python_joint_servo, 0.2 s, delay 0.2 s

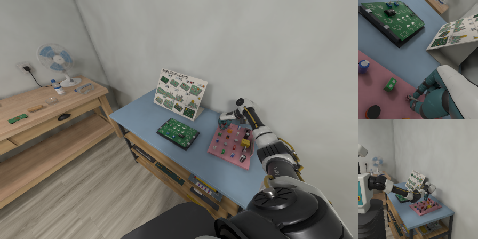R joints 25 54 63 79 -76 -59, 460 -562 35, 0 0 -100, 82 58 0, 0, tips 15 36 125, 16 55 126, 6 44 73, -10 41 64, -21 39 58. Torso joints 349. Base. Head -26 41. Camera 84 -43 636, 65 -32 -68, -44 -90 1
arm.servo_j([0.444, 0.936, 1.102, 1.379, -1.327, -1.027])
arm.gripper.move(0.000)
arm.move_thumb(0.015, 0.036, 0.125)
arm.move_index(0.016, 0.055, 0.126)
arm.move_middle(0.006, 0.044, 0.073)
arm.move_ring(-0.010, 0.041, 0.064)
arm.move_little(-0.021, 0.039, 0.058)
torso.move(0.349)
base.move(0.000, 0.000, 0.000)
head.move(-0.450, 0.720)

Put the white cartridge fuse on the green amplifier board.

arm.servo_j([0.440, 0.953, 1.127, 1.391, -1.336, -1.006])
arm.move_thumb(0.015, 0.037, 0.124)
arm.move_index(0.017, 0.053, 0.125)
arm.move_ring(-0.010, 0.040, 0.064)
arm.move_little(-0.021, 0.039, 0.059)
head.move(-0.448, 0.721)
